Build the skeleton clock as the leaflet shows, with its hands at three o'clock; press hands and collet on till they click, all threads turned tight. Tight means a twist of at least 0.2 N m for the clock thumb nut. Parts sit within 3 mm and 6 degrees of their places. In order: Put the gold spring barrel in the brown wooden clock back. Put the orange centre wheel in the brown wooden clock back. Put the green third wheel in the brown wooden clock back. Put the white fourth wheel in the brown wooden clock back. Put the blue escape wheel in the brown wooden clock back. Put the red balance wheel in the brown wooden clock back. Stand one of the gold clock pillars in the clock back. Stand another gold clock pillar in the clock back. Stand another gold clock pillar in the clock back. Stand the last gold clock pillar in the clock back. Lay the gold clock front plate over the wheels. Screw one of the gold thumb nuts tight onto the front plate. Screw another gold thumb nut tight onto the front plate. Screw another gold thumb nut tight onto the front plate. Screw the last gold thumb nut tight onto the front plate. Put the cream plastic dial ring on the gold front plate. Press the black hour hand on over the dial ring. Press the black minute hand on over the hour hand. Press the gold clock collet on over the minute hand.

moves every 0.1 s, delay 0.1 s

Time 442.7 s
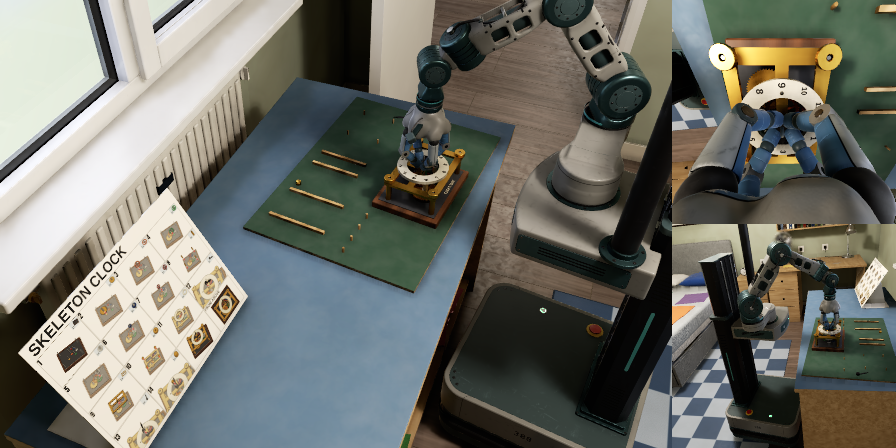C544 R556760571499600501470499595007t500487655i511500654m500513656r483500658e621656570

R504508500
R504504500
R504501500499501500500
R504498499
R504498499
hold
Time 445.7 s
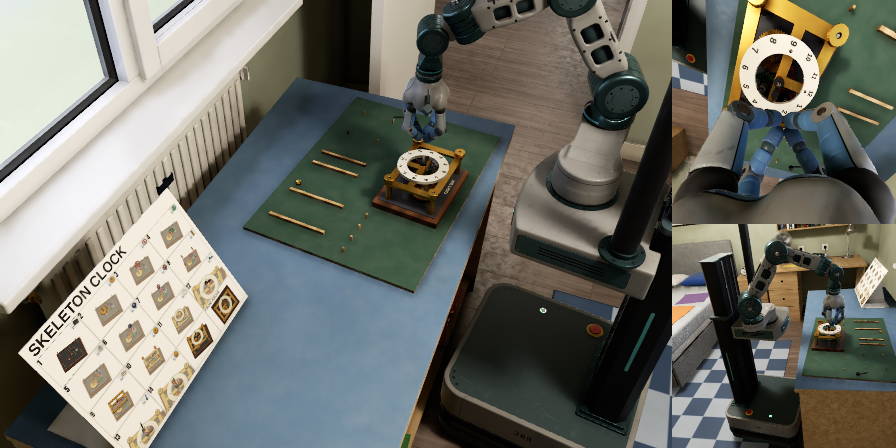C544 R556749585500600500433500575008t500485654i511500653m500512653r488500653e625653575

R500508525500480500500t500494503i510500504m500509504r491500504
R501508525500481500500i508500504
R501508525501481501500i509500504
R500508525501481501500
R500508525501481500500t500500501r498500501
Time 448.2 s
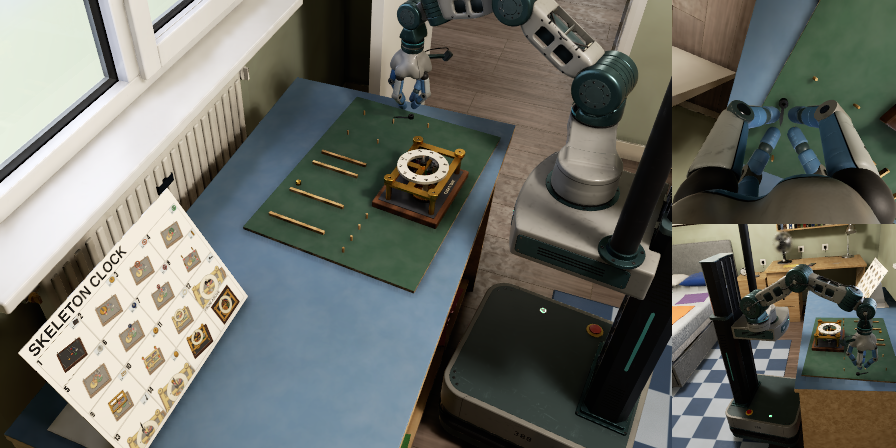C544 R553770650500600500436500423022t500479658i521500657m500520657r479500657e610675608

hold
hold
hold
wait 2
R503502499500501500500
R504505498500503500500
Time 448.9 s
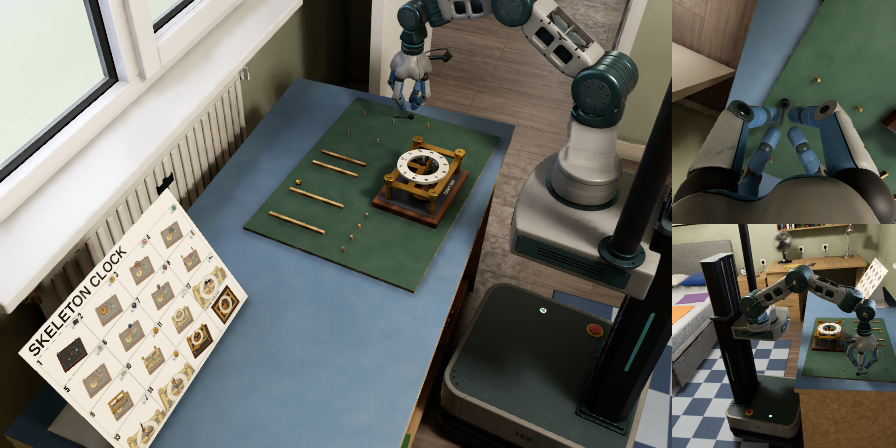C544 R553771650500600499437499423022t500479658i521500657m500520657r479500657e610676609

R507509498501506500500
R508513498501509500500
R508516499500509500500
R507518499500507500500
R505515499500504500500
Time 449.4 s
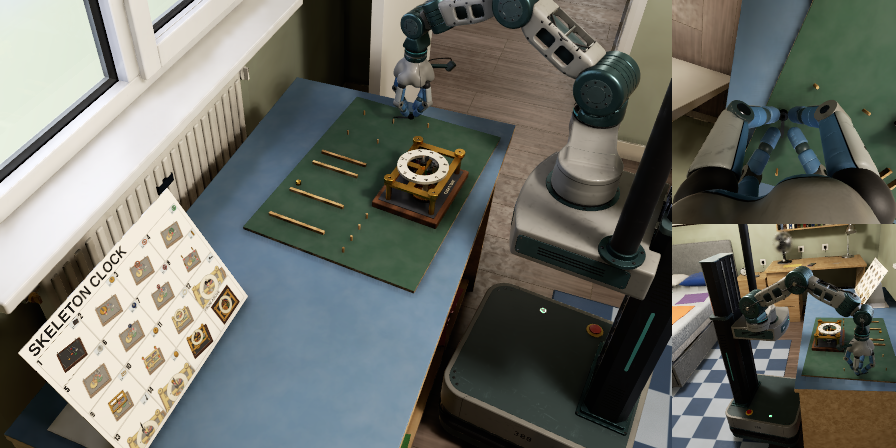C544 R556777650500600500427500431022t500479658i521500657m500520657r479500657e610677609

R503511499
R502506500
hold
Rt500499500
hold
Rt500505500i495500500m500496500r504500500
R501501499t500504500
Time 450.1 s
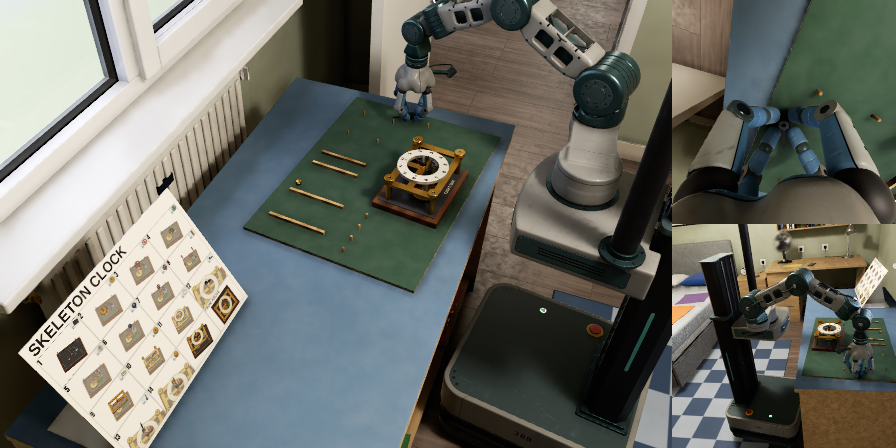C544 R557780650500600500426500433022t500480657i521500657m500520657r479500657e610679610

R501500499t500505500m500496500r505500500
Rt500505500i494500499m500496500r505500500
Rt500505500i494500499m500496500r505500500
Rt500501500i499500500m500499500r501500500
Rt500503497i495500497m500495497r505500497
Rt500503497
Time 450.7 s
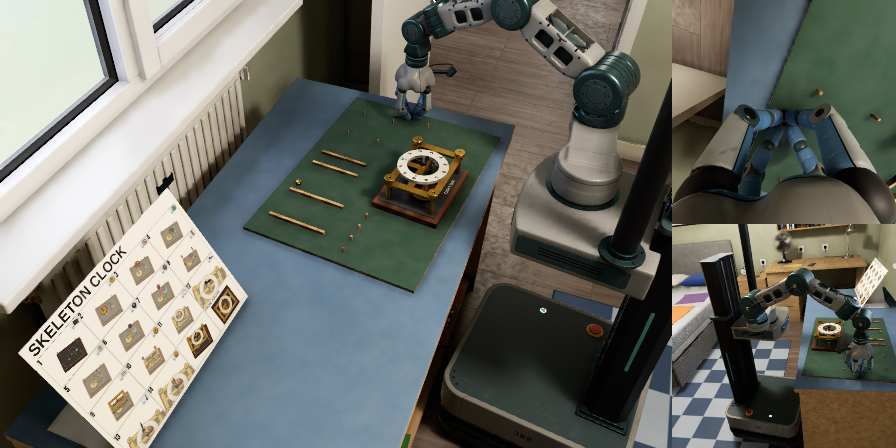C544 R557780651500600500426500433013t500485658i516500658m500517658r484500658e610679610

Rt500503498
R502497498i496500498r504500498
R502493499
R501486499
R501480497500501500500
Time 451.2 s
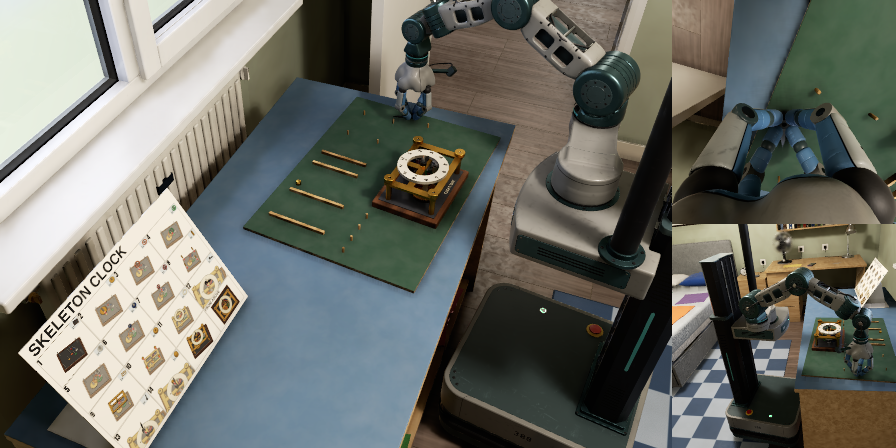C544 R557779650500600500426500433012t500485657i516500657m500516657r484500657e610678609

R500475484500503500500e497495493
R500473470500506500500
R499476458500507500500
R498481452500507500500
R498483449500508500500
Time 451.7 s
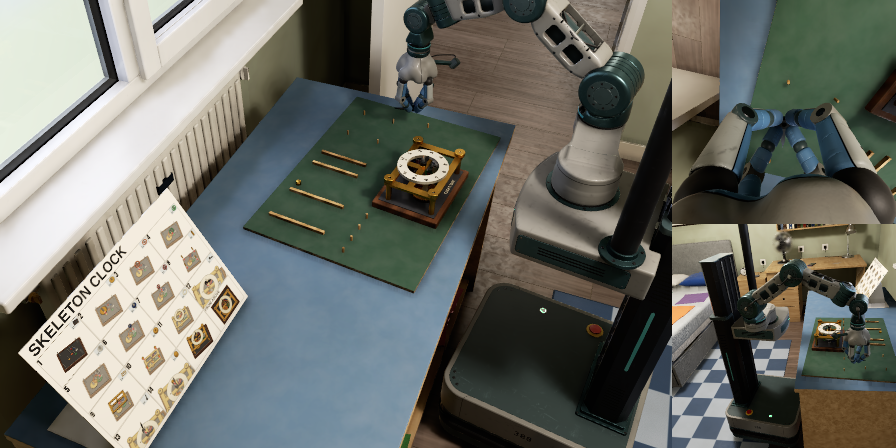C544 R556766640500600500421500438012t500485657i516500657m500516657r484500657e614669602

R498483448500508500500
R498483448499507499500
R498484448499507499500e495496481
R498484448499508500500
R498483448499508500500
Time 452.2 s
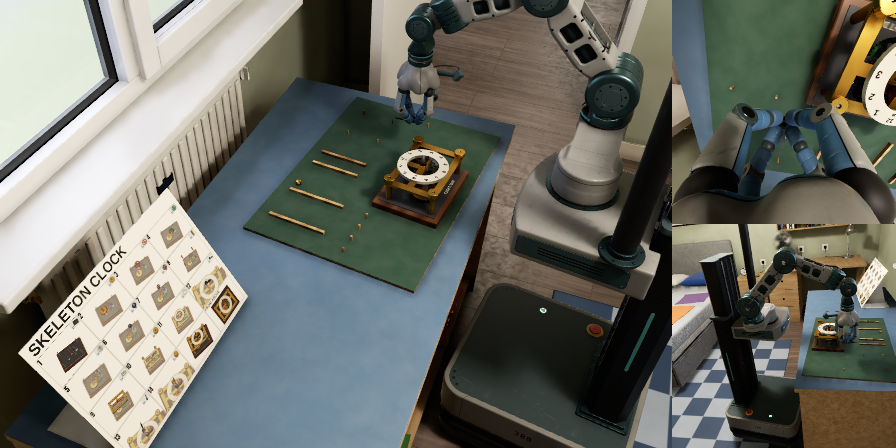C544 R554757613500600501414501450012t500485657i516500657m500516657r484500657e619660587

R498484449499507500500
R497484449499507500500
R498483448500507500500
R498486450500507499500
R499495460499506499500
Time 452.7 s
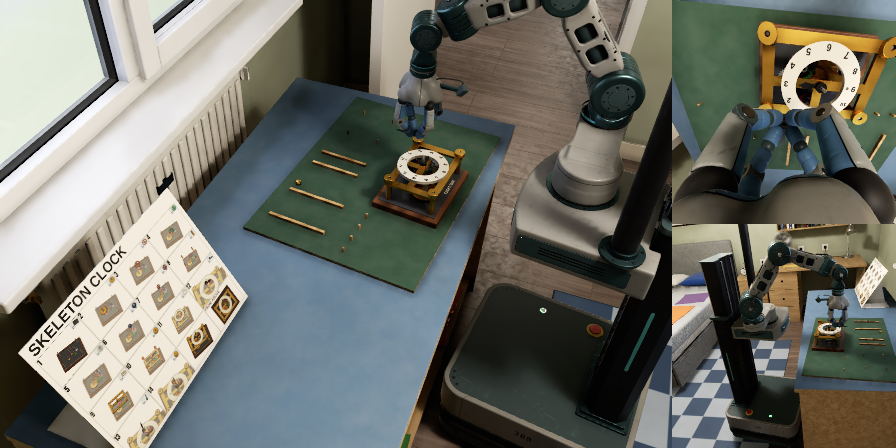C544 R553748586500600501407500463012t500485657i516500657m500516657r484500657e623653576

R500505473499505500500
R500508486
R501507495
hold
hold
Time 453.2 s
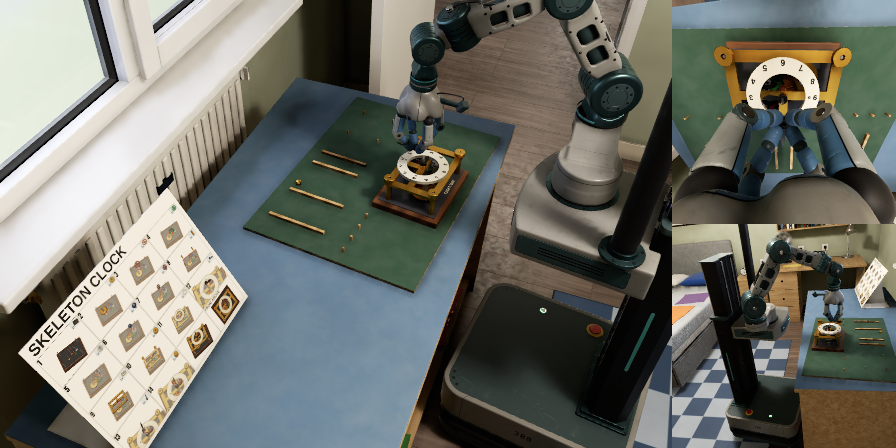C544 R552748573500600500405500469012t500485657i516500657m500516657r484500657e622653572

hold
R507503497500499500500
R512505495500498500500
R514507494500497500500e496507500
R511508495
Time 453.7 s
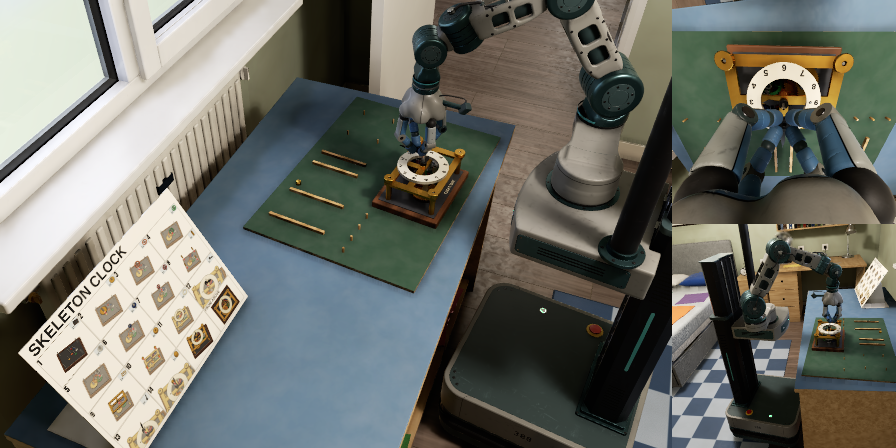C544 R554750573500600500405500468012t500485657i516500657m500516657r484500657e623652572

R507511497500499500500
R504513499
R502514499
R502512499
R501507499
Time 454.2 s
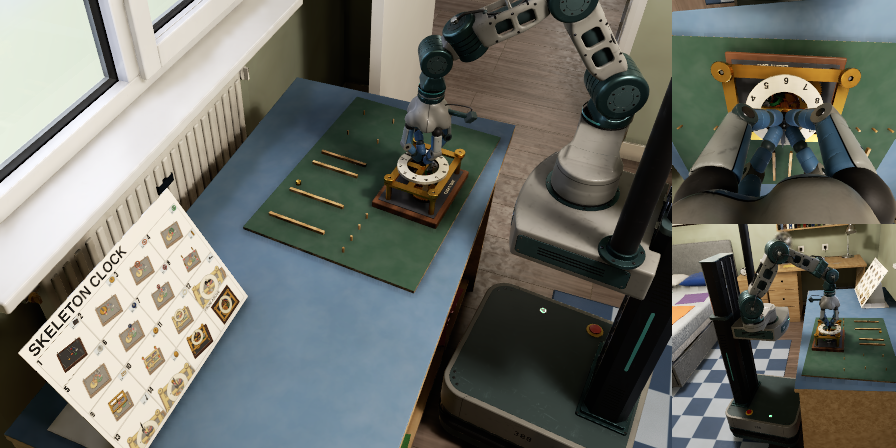C544 R557755572500600500406500466012t500485657i516500657m500516657r484500657e623654571

hold
R502504499
hold
Rt500505498i494500497m499493497r508500496
Rt500512494i483500491m499482490r519500489
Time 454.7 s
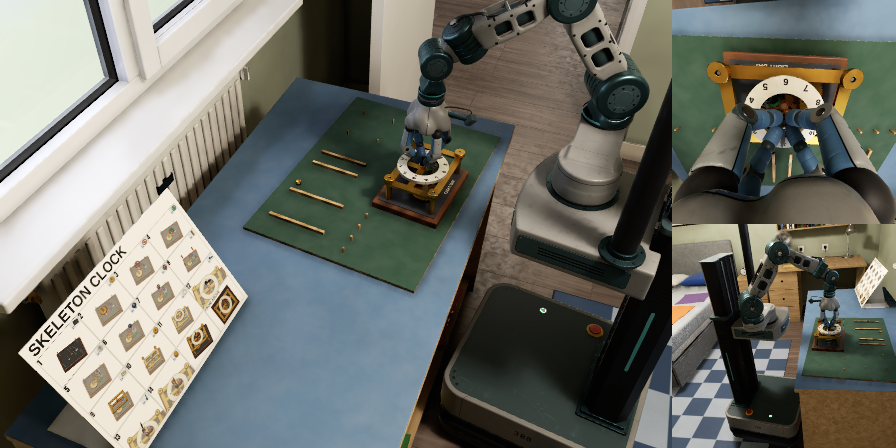C544 R557756572500600500406500466012t500485657i515500657m500516657r484500657e623654571

Rt500520488i472500482m499471481r530500480
Rt500522486i467500477m499466476r534500475
hold
hold
R502502499500498500500r533500476
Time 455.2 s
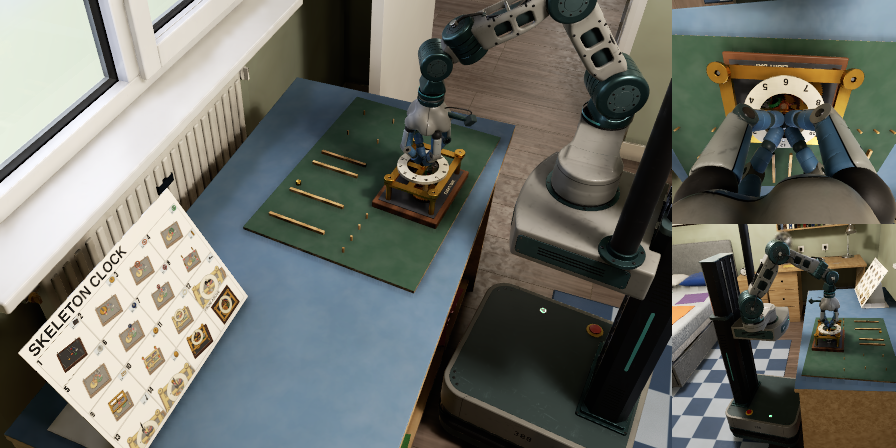C544 R557757572500600500406500466008t500487656i514500656m500514656r486500656e623654571

R501502499500495500500
R501503499500491500500
R502503499500489500500
R502502499500490500500
R502502499500493500500
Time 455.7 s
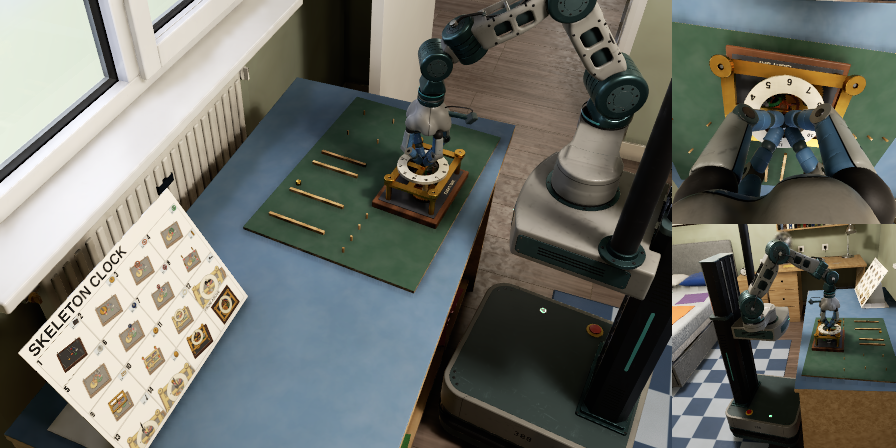C544 R557757572500600500410500456008t500487656i514500656m500514656r486500656e623654571

hold
hold
R502503499500498500500
R502503499500497500500
R502502499500497499500
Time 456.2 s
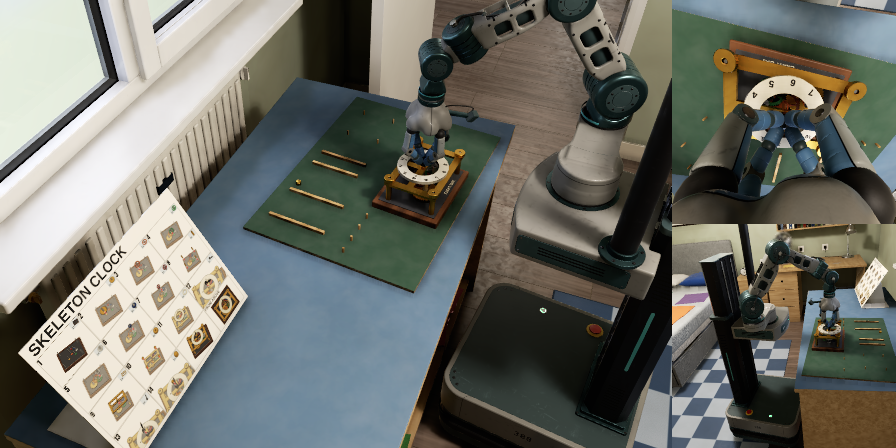C544 R557757572500600500414499449008t500487656i514500656m500514656r486500656e623654571

R501503499500497499500
R501506499
R502510499
R502513499501499500500
R502515499
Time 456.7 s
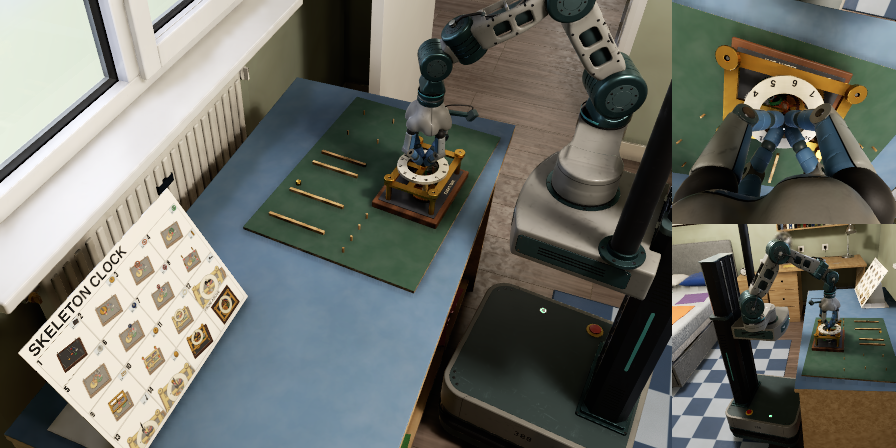C544 R557757572500600500416500446008t500487656i514500656m500514656r486500656e622654571

R502515499
hold
Rt500521487i467500477r532500478
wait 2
R502510499
R502505499
R502501499
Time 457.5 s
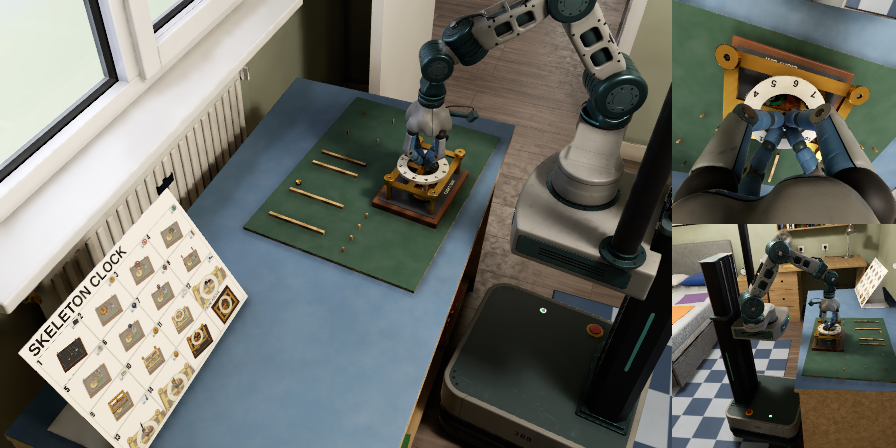C544 R557757572499600500416500445008t500487656i514500656m500514656r487500656e622654571

R502498499
R502498499
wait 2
Rt500511494i482500490m500482490r518500490
Rt500500499i500500499m500500499r500500499
Rt500498500i502500500m500502500r498500500
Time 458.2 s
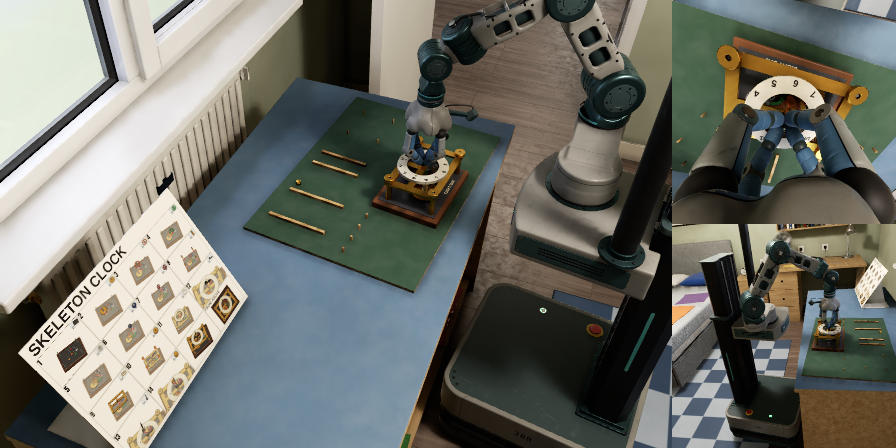C544 R557757572500600500416500445009t500487656i514500657m500515656r486500656e622654571

Rt500496500i504500500m500504500r496500500
Rt500492500i508500500m500508500r492500500
R501500499t500491501i509500500m500509500r491500500
Rm500506500r493500500
Rm500502501r497500501
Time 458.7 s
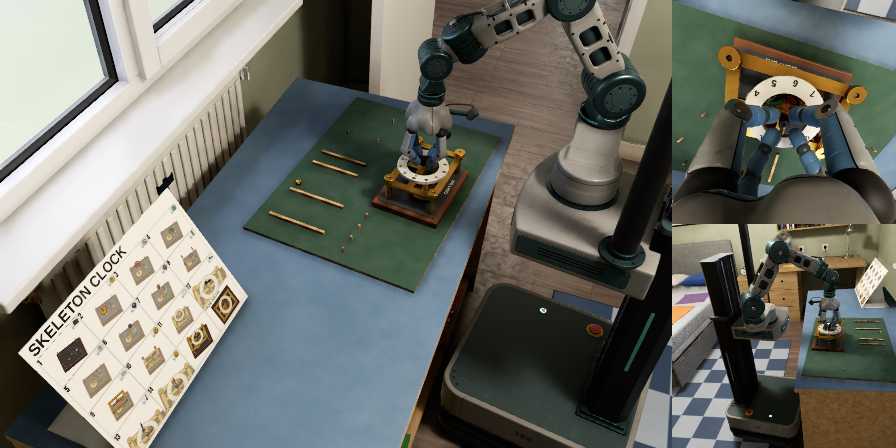C544 R557756572500600500416500445027t500477656i523500657m500524657r477500657e623653571

Ri501500501m500500501
hold
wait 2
R502498499t500504501i495500500m500495500r505500500
R502495499
R501490499t500502501i498500500m500498500r502500500
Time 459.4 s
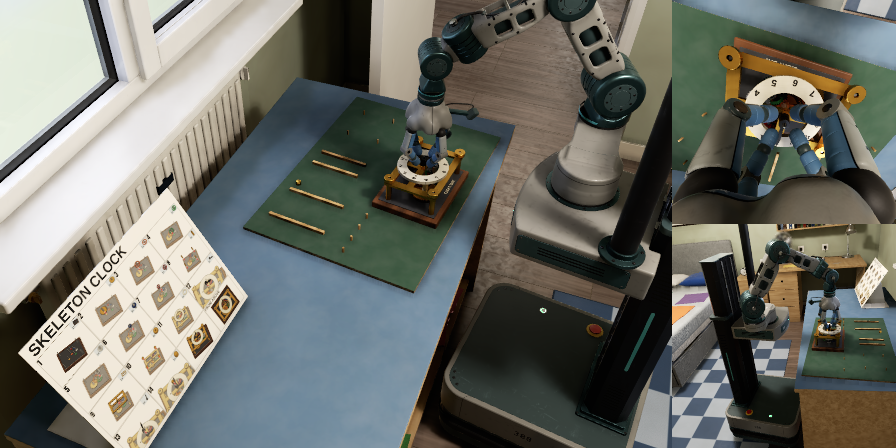C544 R557755572500600500416500445027t500477658i523500658m500523658r477500658e623653571

R498487500t500506497i490500496m500490496r510500496
R484488501500501500500t500501500i499500500m500499500r501500500
R468494503500502500500e463518507
R455504504500502500500t500498501
R450512504500502500500
